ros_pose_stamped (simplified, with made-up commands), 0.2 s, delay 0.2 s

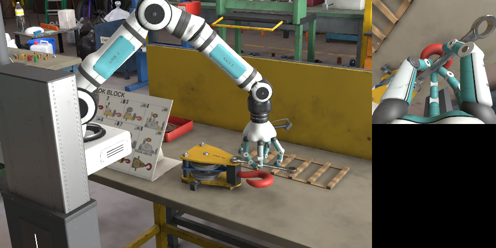R 443 -414 112, 1 0 -100, -100 8 -1, 18, tips 0 -18 147, 47 -25 146, 10 11 146, -10 14 147, -97 -32 142. Base. Camera -907 -1144 833, 74 57 -35, 59 -80 -4
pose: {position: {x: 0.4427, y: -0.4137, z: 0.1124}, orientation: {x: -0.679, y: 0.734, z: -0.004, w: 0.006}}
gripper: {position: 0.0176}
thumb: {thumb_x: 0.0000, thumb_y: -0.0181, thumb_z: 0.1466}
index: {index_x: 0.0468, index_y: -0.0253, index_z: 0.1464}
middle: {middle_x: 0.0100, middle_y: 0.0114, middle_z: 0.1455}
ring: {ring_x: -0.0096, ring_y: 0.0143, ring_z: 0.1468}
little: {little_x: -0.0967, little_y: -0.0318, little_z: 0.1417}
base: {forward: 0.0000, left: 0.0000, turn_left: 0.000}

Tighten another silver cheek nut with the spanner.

pose: {position: {x: 0.4329, y: -0.4139, z: 0.1124}, orientation: {x: -0.663, y: 0.749, z: 0.000, w: 0.004}}
gripper: {position: 0.0025}
thumb: {thumb_x: 0.0000, thumb_y: -0.0007, thumb_z: 0.1365}
index: {index_x: 0.0458, index_y: -0.0060, index_z: 0.1460}
middle: {middle_x: 0.0091, middle_y: 0.0037, middle_z: 0.1419}
ring: {ring_x: -0.0116, ring_y: 0.0034, ring_z: 0.1429}
little: {little_x: -0.0968, little_y: -0.0317, little_z: 0.1416}
